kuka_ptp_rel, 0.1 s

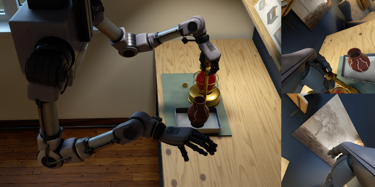R joints -11 2 130 156 42 -163, 505 -220 301, 65 -25 -72, 72 -12 69, 96, tips 15 -12 123, 26 105 124, 5 106 125, -16 106 122, -40 102 103. L joints 22 27 94 51 -87 -37, 552 360 231, -1 1 -100, -73 68 1, 20, tips 16 -30 124, 22 -65 125, 5 -64 125, -11 -40 62, -27 -38 56. Torso joints 571. Base. Camera 430 -1086 1230, -10 78 -62, 99 11 -2

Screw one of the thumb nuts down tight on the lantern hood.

R: PTP_REL {A1 0.00, A2 -0.05, A3 -0.02, A4 -0.01, A5 -0.03, A6 -0.02}
L: PTP_REL {A1 0.00, A2 0.09, A3 -0.02, A4 0.14, A5 0.03, A6 0.03}
L: GRIP(6.1)
L: SET_thumb({thumb_x 0.4, thumb_y 5.6, thumb_z 1.5})
L: SET_index({index_x 0.0, index_y -3.4, index_z 1.0})
L: SET_middle({middle_x 0.0, middle_y -4.0, middle_z 1.1})
L: SET_ring({ring_x -0.1, ring_y 0.0, ring_z 1.5})
